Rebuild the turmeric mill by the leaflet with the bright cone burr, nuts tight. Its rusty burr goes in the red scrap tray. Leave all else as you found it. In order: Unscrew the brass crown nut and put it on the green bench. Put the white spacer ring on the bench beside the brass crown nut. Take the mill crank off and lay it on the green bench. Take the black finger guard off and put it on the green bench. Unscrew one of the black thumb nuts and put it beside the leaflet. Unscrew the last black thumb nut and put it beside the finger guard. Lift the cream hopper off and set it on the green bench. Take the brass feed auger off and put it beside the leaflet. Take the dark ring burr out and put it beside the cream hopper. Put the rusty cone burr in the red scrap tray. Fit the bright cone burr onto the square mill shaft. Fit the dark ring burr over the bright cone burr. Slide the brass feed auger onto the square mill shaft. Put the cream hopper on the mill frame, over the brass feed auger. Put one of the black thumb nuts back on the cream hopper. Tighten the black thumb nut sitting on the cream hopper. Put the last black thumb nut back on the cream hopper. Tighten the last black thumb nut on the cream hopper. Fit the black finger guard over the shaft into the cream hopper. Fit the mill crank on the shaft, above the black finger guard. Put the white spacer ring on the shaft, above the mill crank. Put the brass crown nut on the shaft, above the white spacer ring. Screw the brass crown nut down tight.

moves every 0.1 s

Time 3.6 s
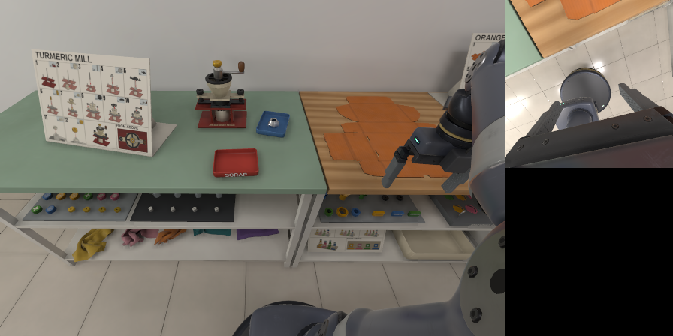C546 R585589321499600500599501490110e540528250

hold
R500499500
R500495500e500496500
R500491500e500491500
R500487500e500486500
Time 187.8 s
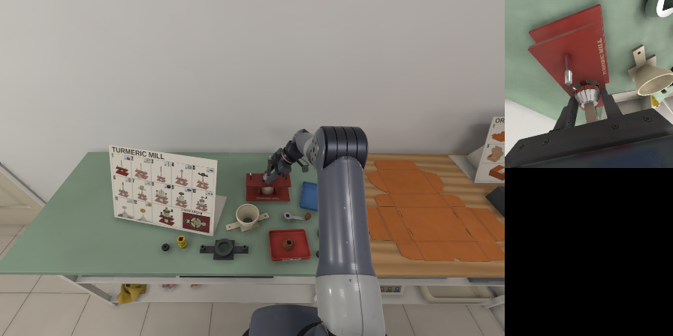C546 R515673402446584500499500400044e545575333

hold
hold
R499501498500500500511
hold
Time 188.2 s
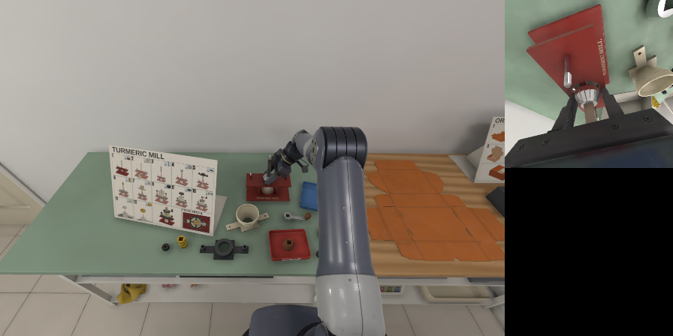C546 R515674402447585500499500400047e544576334

hold
hold
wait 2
R501498499
R503495499
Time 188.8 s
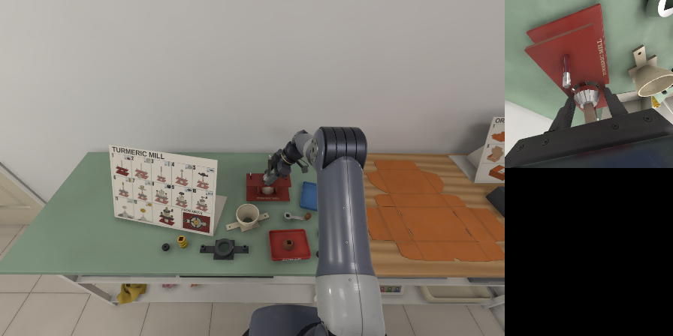C546 R515674402446584500499500400055e545576334

R509486499
R516475499
R523464498
R526459497
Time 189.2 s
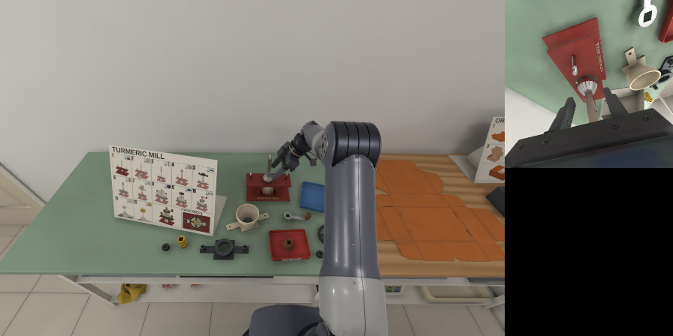C546 R523662402447584501499500400055e548570330

R521460490
R511469480
R495483465
R481498452
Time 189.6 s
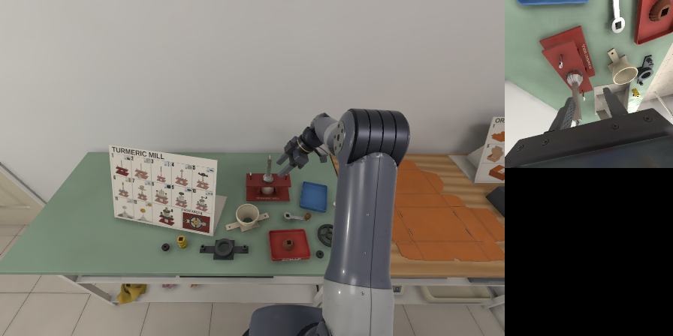C546 R524651390446584501499500400055e549558321

R472507448
R468513448
R466518449
R466521450500499500500
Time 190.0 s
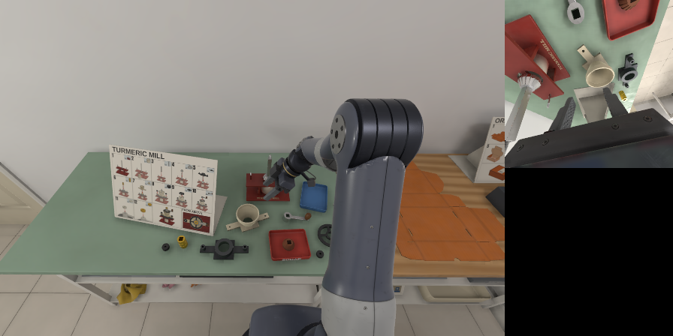C546 R510658368447585501499500400055e543548311

R466522453
R465523454
R465525455
R464526456500500500531
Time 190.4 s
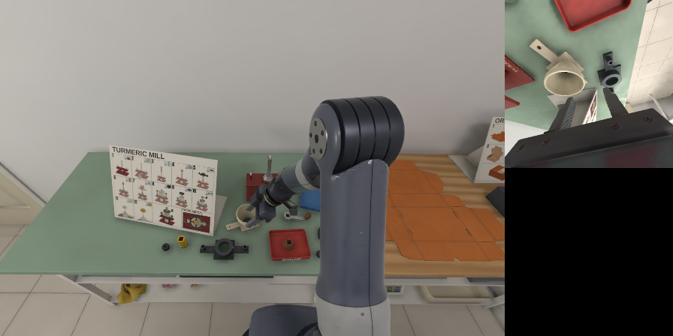C546 R495669348447585501499500400055e534546308

R465527459
R467528462500499500500
R476523474
R484516485
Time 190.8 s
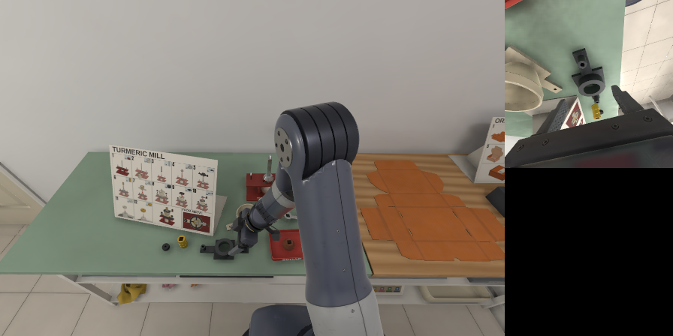C546 R482680334447585500500500400086e523550310

R493507494
hold
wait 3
R500500500
R500499500
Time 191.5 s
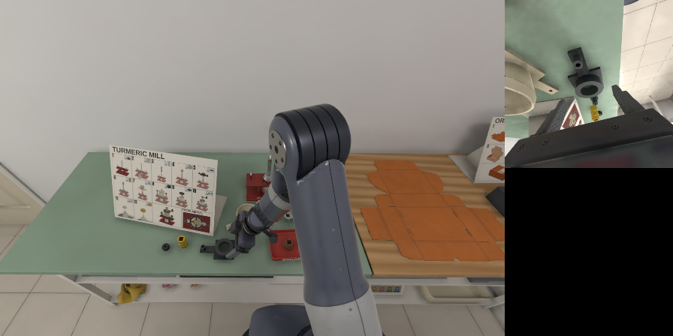C546 R481682334447585500500500400086e521552311

R500499500
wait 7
R501500499
hold
hold
hold
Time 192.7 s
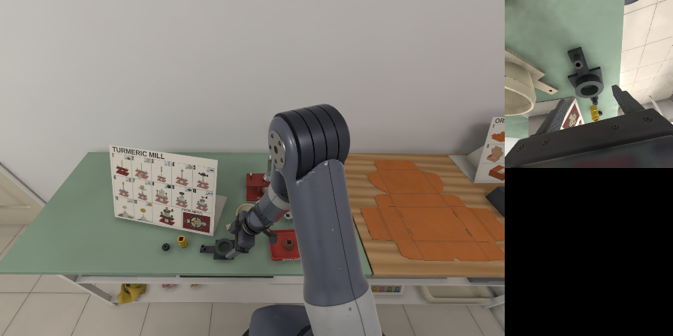C546 R481682334447585500500500400086e521552311

R498504499
R494510498
R490517499
R488520499
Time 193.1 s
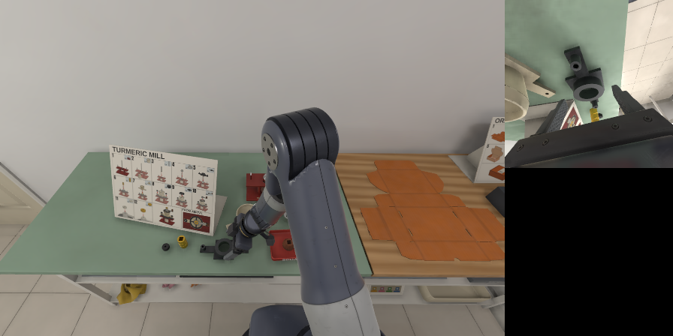C546 R478686334447585500500500400086e518555314

R490517499
R494511499
R498505499
hold
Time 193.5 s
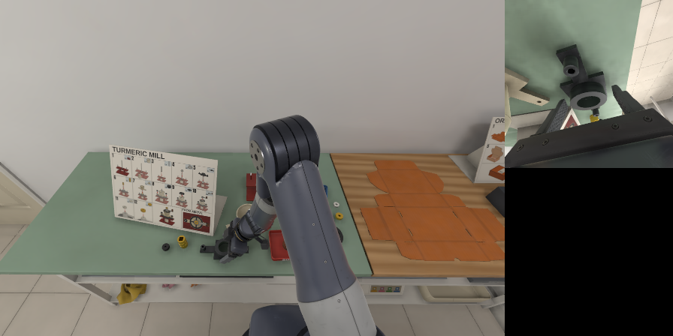C546 R475692334447585500500500400086e514560317

hold
R500499499500500500464
hold
R501499500
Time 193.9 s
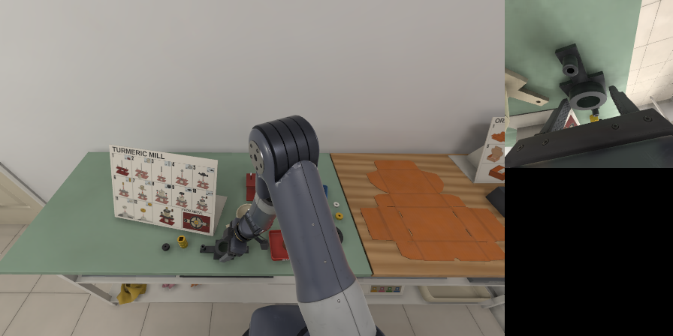C546 R475692333447585500500500400072e513560317

hold
hold
R501499499
hold
hold
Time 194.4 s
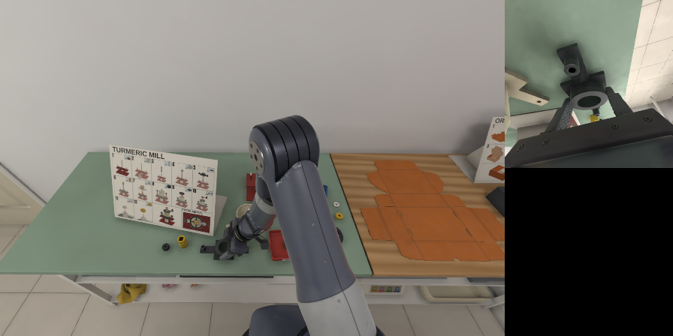C546 R475692334447585500500500400064e514560317

R501492499
R501483500
R504468505
R508455511
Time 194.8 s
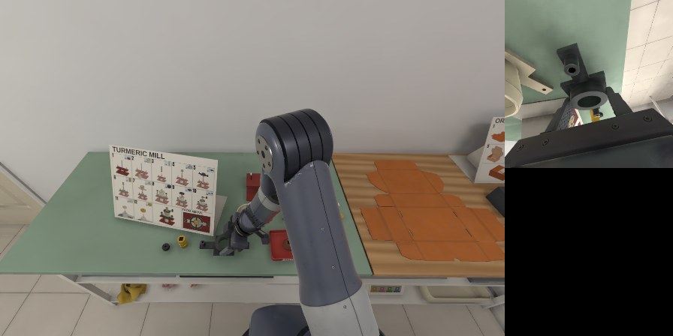C546 R476682335447585500500500400064e516555312

R513451519
R517452526
R520454532
R523456536
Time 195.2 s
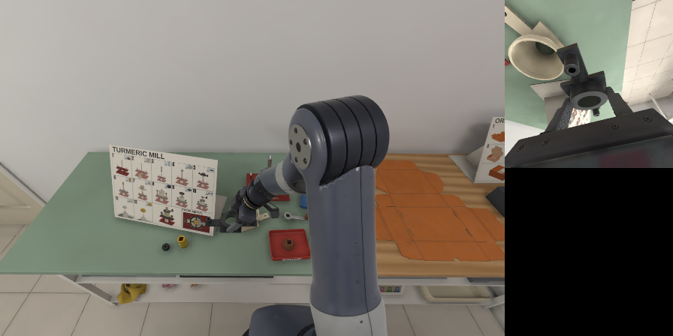C546 R483663347447585500500500400064e527544302

R524460537
R525461539
R526464540
R526466542
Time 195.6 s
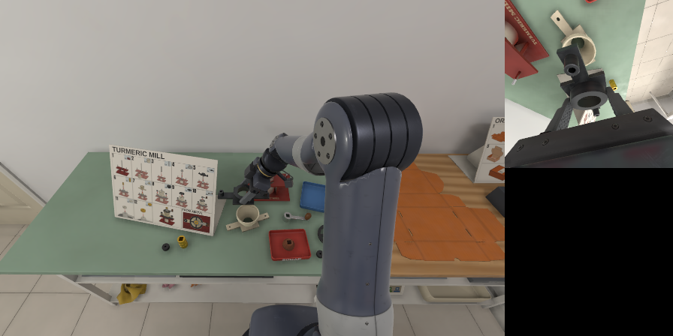C546 R493647364447585499500500400064e534542301

R526468542500501501500
R527469543
R529472543
R528475544
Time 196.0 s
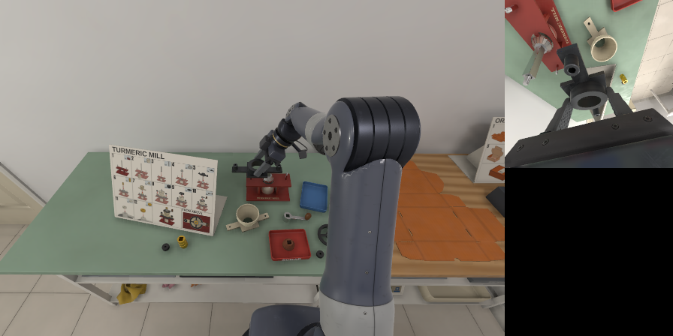C546 R505635383447585499500499400064e539546308

R529479545
R528486543
R522499534501500501500
R514512522
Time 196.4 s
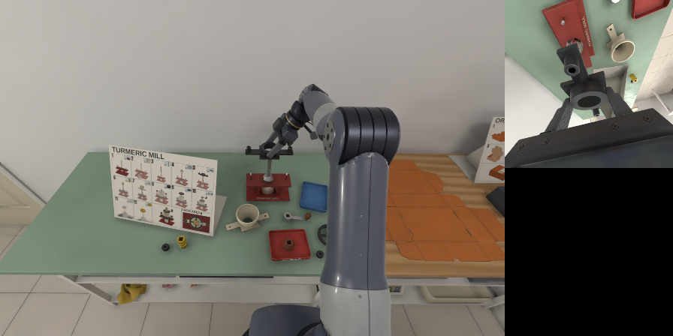C546 R515632400446584499500499400064e544556319

R507528510
R502542502
R499548499
R500544498
